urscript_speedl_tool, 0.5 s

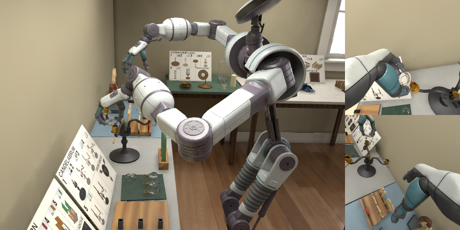R -198 483 1919, 1 100 0, -81 1 -59, 119, tips 21 -14 152, 30 130 154, 6 130 154. L -260 586 1367, -6 97 23, 95 -2 32, 49, tips 21 -19 153, 34 -89 155, 9 -89 155. Base. Camera 1653, 2 37 93, 100 -4 0

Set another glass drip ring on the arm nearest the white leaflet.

speedl(in_tool([0.000, 0.000, 0.000, 0.00, 0.00, 0.00]), a=5) # right
rq_move(0) # right
set_thumb([0.000, 0.000, 0.000]) # right
set_index([0.000, 0.000, 0.000]) # right
set_middle([0.000, 0.000, 0.000]) # right
speedl(in_tool([0.013, 0.000, 0.004, 0.00, 0.02, 0.01]), a=5) # left
rq_move(181) # left
set_thumb([0.000, 0.000, 0.000]) # left
set_index([0.000, 0.000, 0.000]) # left
set_middle([0.000, 0.000, 0.000]) # left
set_base([0.000, 0.000, 0.000])
